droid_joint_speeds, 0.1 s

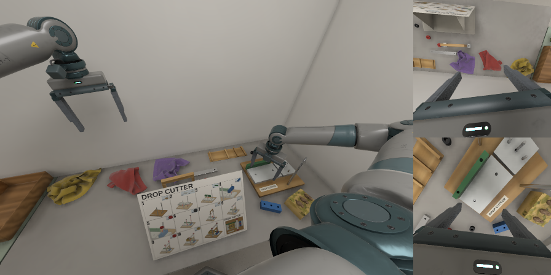R joints 57 88 -83 116 76 -68 -78, 400 -536 932, 0 0 -100, -94 -33 0, 122. L joints 106 20 -87 74 -77 102 -124, 682 99 1285, 0 0 -100, 0 100 0, 128. Torso joints 836. Base. Camera 131 -42 1570, 68 -35 -64, -46 -89 0

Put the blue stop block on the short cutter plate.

[-0.27, 0.22, -0.17, 0.49, -0.43, 0.28, -0.25, 0.05, 0.00, 0.00, 0.00, 0.00, 0.00, 0.00, 0.00, 0.00, 0.000, 0.000, 0.000, 0.00]
